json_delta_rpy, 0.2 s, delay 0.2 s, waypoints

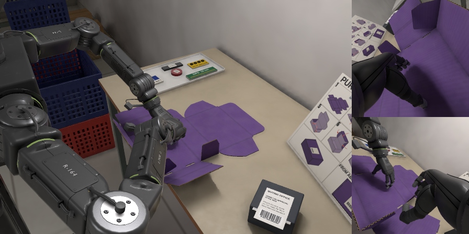R 426 -153 169, 8 31 -95, 84 49 24, 29, tips 13 11 91, 13 68 91, 5 37 63, -8 33 56, -18 33 50. L 479 17 29, 0 -2 -100, -34 94 -2, 81, tips 13 11 103, 18 -89 104, 3 -89 105, -11 -90 102, -24 -88 86. Base. Camera 126 -819 802, 35 72 -60, 89 -46 -3

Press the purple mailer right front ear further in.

{"right": {"position": {"x": 13.3, "y": -11.4, "z": -35.1}, "rotation": {"roll": 2.0, "pitch": 2.2, "yaw": -18.5}, "thumb": {"thumb_x": -0.1, "thumb_y": 0.0, "thumb_z": 0.0}, "index": {"index_x": -0.2, "index_y": 0.2, "index_z": 0.9}, "middle": {"middle_x": -0.1, "middle_y": -0.9, "middle_z": 0.7}, "ring": {"ring_x": -0.1, "ring_y": 0.2, "ring_z": 0.0}, "little": {"little_x": 0.0, "little_y": -0.9, "little_z": 0.8}}, "left": {"position": {"x": -0.2, "y": 1.1, "z": -9.3}, "rotation": {"roll": 0.1, "pitch": -0.4, "yaw": -0.4}, "thumb": {"thumb_x": 0.0, "thumb_y": 0.1, "thumb_z": 0.0}, "index": {"index_x": 0.1, "index_y": 0.2, "index_z": 0.1}, "middle": {"middle_x": -0.1, "middle_y": -0.2, "middle_z": 0.0}}, "base": {"forward": 0.1, "left": 0.2, "turn_left": 0.0}}
